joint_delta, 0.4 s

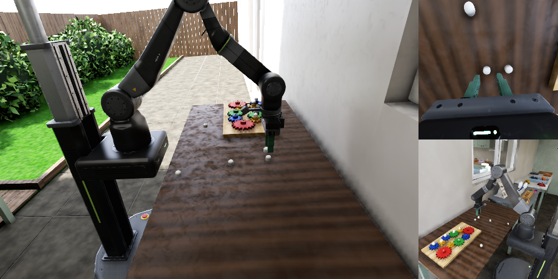R joints 0 50 82 0 48 1, 595 -60 58, 0 1 -100, 2 100 1, 38. Torso joints 462. Base. Camera 441 -816 490, -8 89 -46, 100 4 -8

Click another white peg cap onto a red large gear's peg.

R501509501498492505500 B500500500
